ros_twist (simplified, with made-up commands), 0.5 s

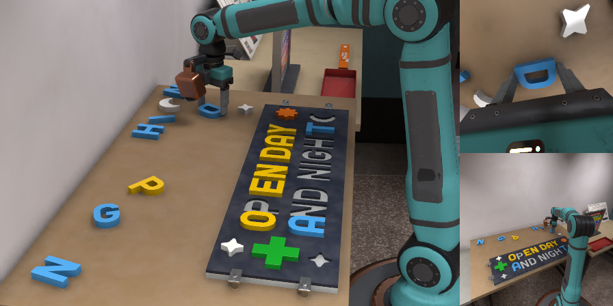R 631 -317 21, 0 0 -100, -83 56 0, 72. Base. Camera 419 1253 718, 9 -88 -47, -99 -10 0

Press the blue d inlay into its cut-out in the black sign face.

twist: {linear: {x: -0.001, y: 0.002, z: 0.040}, angular: {x: 0.00, y: 0.00, z: -0.02}}
gripper: {position: 0.059}
cmd_vel: {linear: {x: 0.000, y: 0.000}, angular: {z: 0.000}}
